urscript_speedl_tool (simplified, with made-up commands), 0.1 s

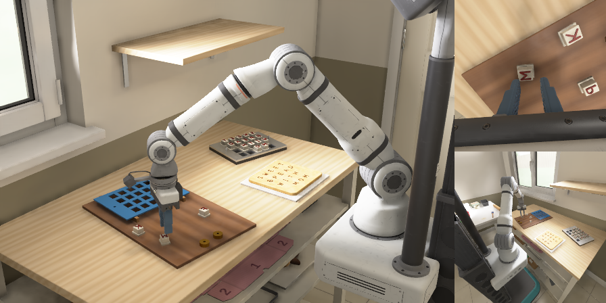R -163 777 1299, 1 100 1, -38 0 93, 29. Base. Camera 834, 0 40 92, 100 0 0

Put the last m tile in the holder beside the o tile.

speedl(in_tool([0.020, -0.021, 0.017, -0.07, 0.04, 0.00]), a=5)
rq_move(188)
set_base([0.000, 0.000, 0.00])
